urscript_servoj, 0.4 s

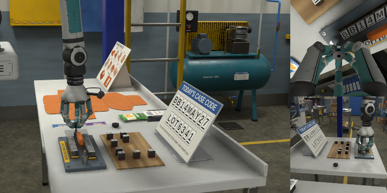R joints -14 38 137 0 5 -166, 375 79 65, 0 0 -100, -100 0 0, 24, tips 0 -19 146, 19 -6 145, 12 16 146, -12 17 146, -18 -6 146. Torso joints 863. Base. Camera 58 -1438 563, 35 90 -25, 93 -35 2
servoj([-0.2438, 0.6625, 2.3911, -0.0086, 0.0845, -2.8912])
rq_move(217)
set_thumb([0.000, -0.019, 0.146])
set_index([0.019, -0.006, 0.145])
set_middle([0.012, 0.016, 0.146])
set_ring([-0.012, 0.017, 0.146])
set_little([-0.018, -0.006, 0.146])
set_torso([0.863])
set_base([0.000, 0.000, 0.0000])

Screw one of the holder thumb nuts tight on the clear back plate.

servoj([-0.2445, 0.6854, 2.3838, -0.0108, 0.0685, -2.8884])
rq_move(240)
set_thumb([0.000, -0.009, 0.141])
set_index([0.008, -0.001, 0.139])
set_middle([0.004, 0.005, 0.139])
set_ring([-0.004, 0.006, 0.139])
set_little([-0.005, -0.004, 0.139])
